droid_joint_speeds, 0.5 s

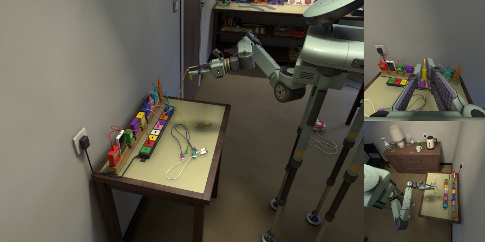R joints 43 107 -59 143 51 -90 -95, 650 215 322, 92 29 -27, 30 -95 1, 10. Torso joints 603. Base. Camera 200 1275 872, 35 -73 -58, -90 -43 0

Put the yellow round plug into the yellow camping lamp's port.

[-0.45, -0.03, -0.79, -0.34, -0.81, 0.05, 0.30, 1.00, 0.000, 0.000, 0.000, 0.000]
